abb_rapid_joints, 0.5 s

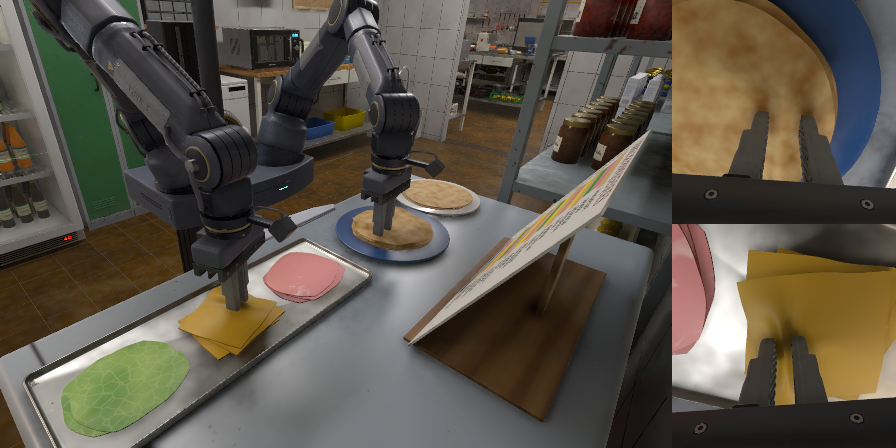R joints 22 38 14 86 -35 57 -14, 515 -328 22, 0 0 -100, 39 -92 0, 12. L joints -25 57 -2 69 -19 62 39, 553 -4 36, 0 0 -100, 10 -100 1, 23. Torso joints 525. Base. Camera 920 -577 402, -57 67 -48, 75 66 4
T_ROB_R: MoveAbsJ [21.9,38.0,14.3,86.5,-34.5,57.4,-14.3], vmax, fine, tool0;
T_ROB_R: g_MoveTo 11.7;
T_ROB_L: MoveAbsJ [-24.7,57.5,-1.9,69.2,-18.8,62.4,39.1], vmax, fine, tool0;
T_ROB_L: g_MoveTo 22.9;
Set_torso [524.8];
Set_base [0.0,0.0,0.0];

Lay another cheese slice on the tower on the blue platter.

T_ROB_R: MoveAbsJ [22.0,38.1,14.2,86.8,-34.6,56.9,-14.2], vmax, fine, tool0;
T_ROB_R: g_MoveTo 5.1;
T_ROB_L: MoveAbsJ [-24.6,57.6,-1.9,69.3,-18.9,62.3,39.1], vmax, fine, tool0;
T_ROB_L: g_MoveTo 23.2;
Set_base [0.0,-0.1,0.0];
